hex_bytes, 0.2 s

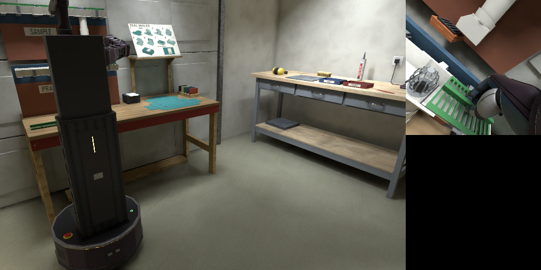R -744 200 2102, -4 99 9, -56 -10 82, 6, tips 12 29 105, 21 47 107, 4 48 106, -9 36 47, -18 35 42. Base. Camera 1301, 0 36 93, 100 -1 0

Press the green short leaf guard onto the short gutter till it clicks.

800800800800800800BE37FF7837F67FD88E7F67F98747F78017FD80D800800800800800800
